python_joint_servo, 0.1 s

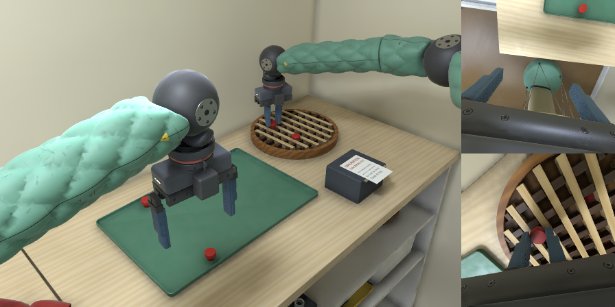R joints 102 35 -119 58 -70 77 31, 1011 -408 59, 0 0 -100, -22 -98 0, 25. L joints 113 55 -86 134 -65 97 -99, 507 182 297, 0 0 -100, 0 -100 0, 110. Torso joints 609. Camera 32 442 769, 69 -48 -54, -59 -81 -4
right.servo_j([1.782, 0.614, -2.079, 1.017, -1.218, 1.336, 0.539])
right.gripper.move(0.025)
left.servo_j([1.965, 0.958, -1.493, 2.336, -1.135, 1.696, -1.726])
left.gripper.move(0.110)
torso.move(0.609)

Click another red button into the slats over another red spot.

right.servo_j([1.776, 0.615, -2.079, 1.016, -1.220, 1.329, 0.539])
right.gripper.move(0.000)
